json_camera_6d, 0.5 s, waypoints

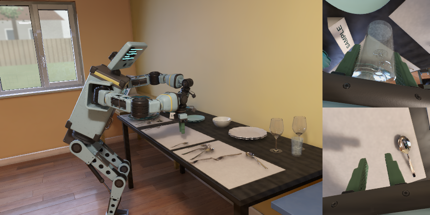R 134 149 1650, 8 97 22, 22 20 -95, 32. L 146 -13 2092, -28 85 45, -60 21 -77, 56. Base. Camera 566, -7 -98 -21
{"right": {"position": [0.134, 0.149, 1.650], "rotation": [0.972, -0.121, 0.203, 0.224, 0.197, -0.955], "gripper": 0.032}, "left": {"position": [0.146, -0.013, 2.092], "rotation": [0.747, 0.486, -0.453, -0.602, 0.205, -0.772], "gripper": 0.056}, "base": [0.000, 0.000, 0.000]}

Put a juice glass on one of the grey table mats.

{"right": {"position": [0.206, 0.163, 1.544], "rotation": [0.985, -0.112, 0.132, 0.153, 0.200, -0.968], "gripper": 0.032}, "left": {"position": [0.107, 0.012, 2.016], "rotation": [0.921, 0.388, -0.046, -0.138, 0.212, -0.967], "gripper": 0.048}, "base": [0.000, 0.000, 0.000]}
